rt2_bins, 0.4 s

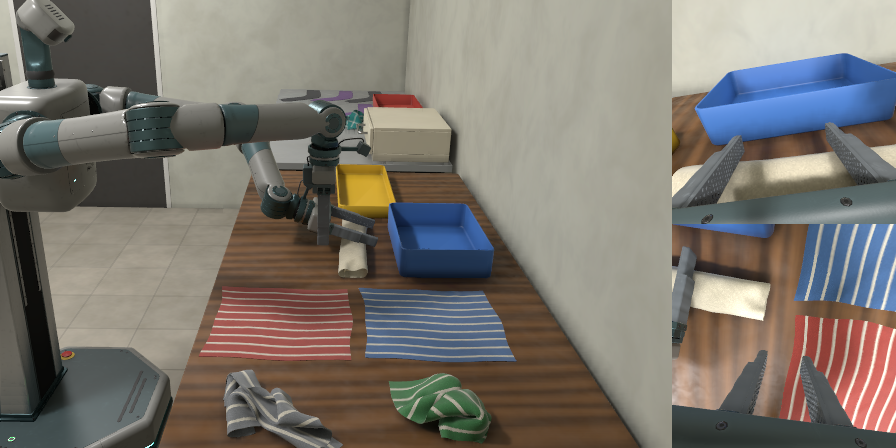R 759 -309 128, 0 0 -100, -1 -100 0, 45. L 884 -75 40, 95 -1 -30, -1 -100 0, 109. Base. Camera 753 -1606 676, 2 93 -37, 100 -2 2

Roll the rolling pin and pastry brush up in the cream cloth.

0 128 128 128 128 128 128 166 120 128 129 128 128 128 37 128 128 128
